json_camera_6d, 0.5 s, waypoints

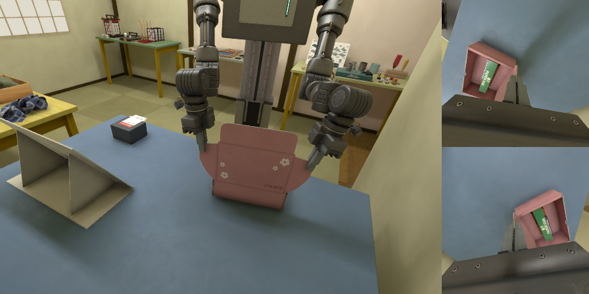R -57 2 707, 10 87 48, 47 -47 75, 2. L 265 56 658, -27 81 52, 4 55 -83, 2. Base. Camera 586, 6 -83 -55
{"right": {"position": [-0.057, 0.002, 0.707], "rotation": [-0.878, -0.151, 0.455, 0.469, -0.466, 0.750], "gripper": 0.002}, "left": {"position": [0.265, 0.056, 0.658], "rotation": [0.962, 0.201, 0.183, 0.043, 0.553, -0.832], "gripper": 0.002}, "base": [0.000, 0.000, 0.000]}

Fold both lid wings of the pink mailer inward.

{"right": {"position": [-0.043, -0.007, 0.726], "rotation": [-0.642, -0.279, 0.714, 0.765, -0.295, 0.573], "gripper": 0.000}, "left": {"position": [0.262, 0.044, 0.679], "rotation": [0.873, 0.026, 0.486, 0.410, 0.498, -0.764], "gripper": 0.000}, "base": [0.000, 0.000, 0.000]}
